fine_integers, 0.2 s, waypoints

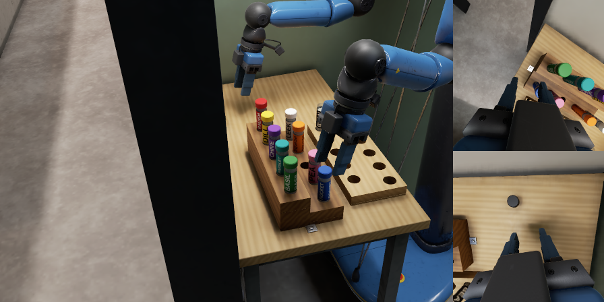R 519 -168 89, 28 4 -96, 14 -99 0, 44. L 465 373 188, 30 9 -95, 32 -95 1, 44. Base. Camera 808 1116 832, -14 -79 -60, -97 23 -8
51878,-16816,8854,-30853,-2112,-4380,4419,46543,37295,18817,-30192,-4937,-4878,4420,0,0,0

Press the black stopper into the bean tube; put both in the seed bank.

56189,-14728,6823,-30666,-3178,-4351,4419,44910,38692,17693,-29865,-6225,-4555,4420,8,-4,0
